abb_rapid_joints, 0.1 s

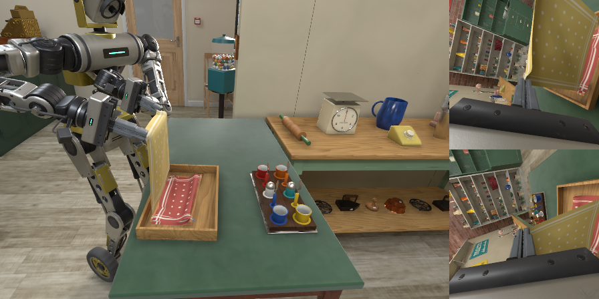R joints 63 88 -73 116 99 -13 -104, 505 -305 295, 80 48 -36, -31 -19 -93, 1. L joints 31 -18 -75 107 -48 -112 -25, 380 -101 277, 93 12 -33, -31 -18 -93, 2. Torso joints 429. Base. Camera 914 -700 543, -38 80 -46, 89 45 4
T_ROB_R: MoveAbsJ [63.3,88.5,-72.9,115.8,98.6,-13.4,-104.2], vmax, fine, tool0;
T_ROB_R: g_MoveTo 1.1;
T_ROB_L: MoveAbsJ [31.2,-17.6,-75.2,106.8,-48.4,-111.8,-24.9], vmax, fine, tool0;
T_ROB_L: g_MoveTo 1.5;
Set_torso [428.6];
Set_base [0.0,0.0,0.0];

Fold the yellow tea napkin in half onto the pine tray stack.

T_ROB_R: MoveAbsJ [62.2,88.5,-73.7,116.0,97.4,-12.2,-103.3], vmax, fine, tool0;
T_ROB_R: g_MoveTo 0.2;
T_ROB_L: MoveAbsJ [30.3,-16.8,-75.3,107.1,-48.1,-111.2,-24.1], vmax, fine, tool0;
T_ROB_L: g_MoveTo 0.0;
Set_base [-0.3,0.0,0.0];
